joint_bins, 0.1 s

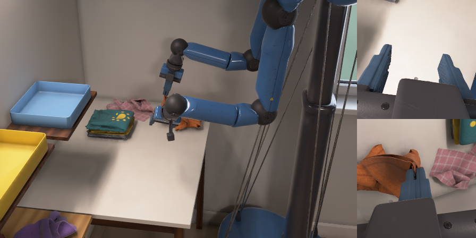R joints -9 5 102 -3 -92 -81, 515 -158 193, 26 0 -97, 97 0 26, 2. L joints 19 -3 109 43 -95 -93, 471 186 240, 34 -61 -72, -94 -21 -26, 69. Torso joints 826. Base. Camera 163 1789 1232, 13 -85 -51, -99 -15 0

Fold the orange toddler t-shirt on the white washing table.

124 125 142 125 125 131 2 128 128 128 128 128 128 186 128 128 128 128
